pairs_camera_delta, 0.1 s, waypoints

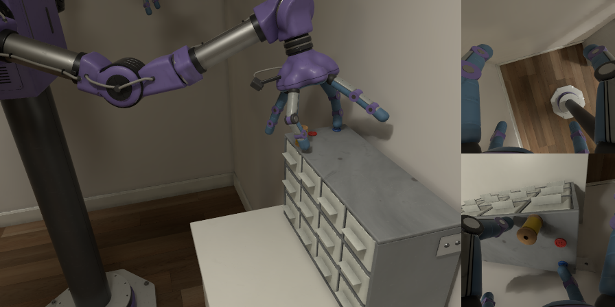R 203 -50 858, 30 93 22, 66 -37 65, 121, tips 0 -70 179, 146 0 157, -1 71 179, -146 0 157. L -235 -602 1483, 41 81 43, 62 9 -78, 195, tips 0 110 179, 110 0 179, 0 -110 179, -110 0 179. Camera 1439, -6 -88 -47

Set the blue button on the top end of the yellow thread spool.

R: position x=-26 y=+23 z=-30 rotation rx=-0.7 ry=-0.3 rz=+0.6 grip=-1 thumb thumb_x=+0 thumb_y=-1 thumb_z=+0 index index_x=+1 index_y=+0 index_z=+0 middle middle_x=+2 middle_y=-1 middle_z=+1 ring ring_x=-1 ring_y=+0 ring_z=+0 | L: position x=+0 y=+0 z=+0
